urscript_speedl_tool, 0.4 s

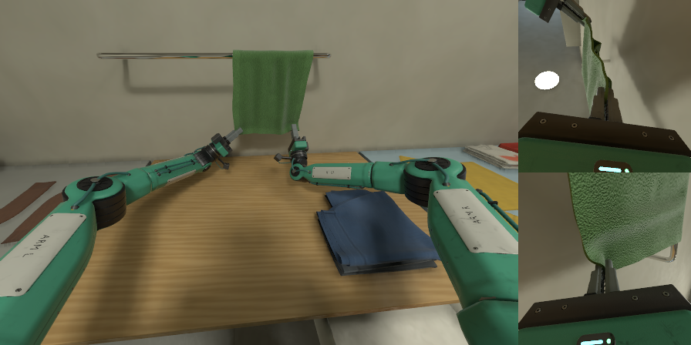R 150 269 730, -8 -61 79, 6 -80 -60, 3. L -85 270 700, 77 -51 37, -43 0 90, 3. Base. Head -6 34. Camera 1269, 0 57 82, 100 0 0

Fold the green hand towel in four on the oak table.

speedl(in_tool([-0.001, 0.001, 0.001, 0.00, 0.00, 0.00]), a=5) # right
rq_move(254) # right
speedl(in_tool([0.000, 0.001, -0.001, 0.00, 0.00, 0.00]), a=5) # left
rq_move(246) # left
set_base([0.000, 0.000, 0.000])
set_head([0.00, 0.00])
